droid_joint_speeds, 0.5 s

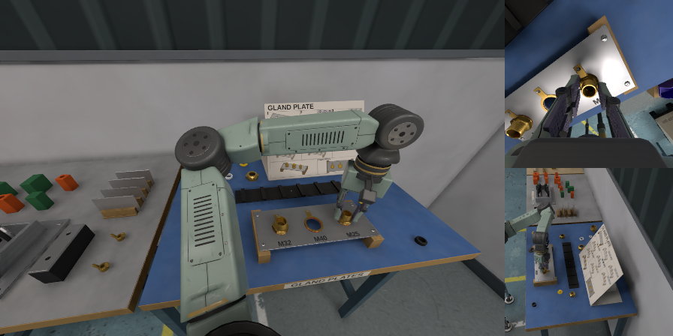R joints -14 111 72 111 63 98 110, 507 -306 958, 0 0 -100, -55 -84 0, 30. Torso joints 577. Base. Camera 243 -11 1323, 81 -11 -58, -13 -99 0

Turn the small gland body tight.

[-0.01, 0.03, 0.02, 0.01, -0.01, -0.03, -2.02, 0.75, 0.004, 0.000, 0.000, 0.000]
